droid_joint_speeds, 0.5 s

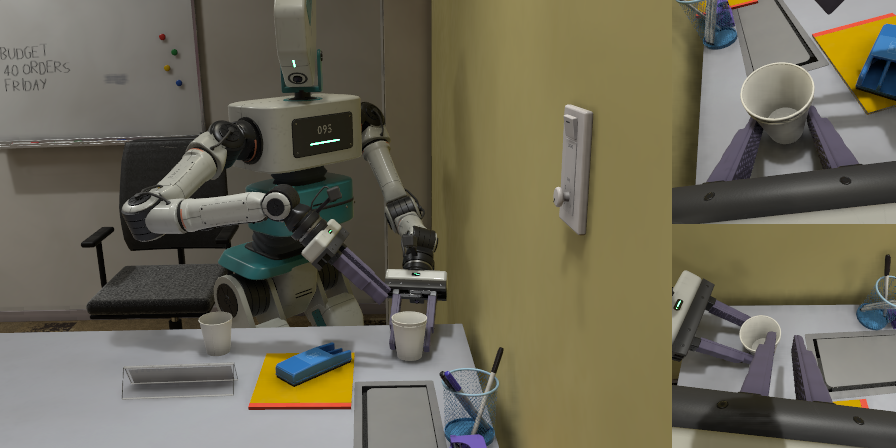R joints 43 63 -42 106 -106 52 0, 580 -258 900, 61 42 -68, 55 -83 -2, 21. L joints 39 -10 -43 61 -144 44 -20, 597 -196 779, 46 -68 -58, -83 -56 0, 56. Torso joints 313. Camera 1443 -1157 1381, -71 65 -26, 68 73 -4

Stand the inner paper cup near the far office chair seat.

[0.02, -0.32, -0.12, -0.28, -0.23, -0.08, -0.06, 0.86, 0.00, 0.00, 0.00, 0.00, 0.00, 0.00, 0.00, 0.60, 0.000]
